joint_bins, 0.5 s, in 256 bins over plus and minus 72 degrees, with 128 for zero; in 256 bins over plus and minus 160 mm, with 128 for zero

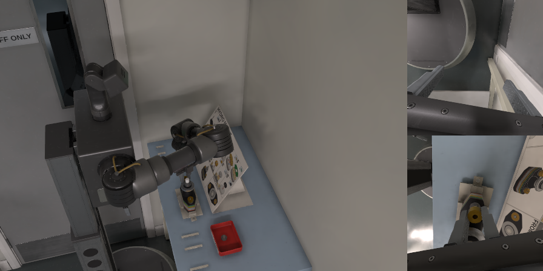R joints 91 -15 -115 106 -65 -6 96, 338 56 958, 0 0 -100, 92 40 0, 23. L joints -38 10 -10 83 0 -39 2, 71 274 587, 9 0 -100, 21 98 2, 110. Torso joints 866. Camera 113 -1164 2381, 18 71 -68, 97 -26 -1

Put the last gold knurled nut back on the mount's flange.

127 128 127 127 128 127 127 31 128 128 128 128 128 128 128 255 128
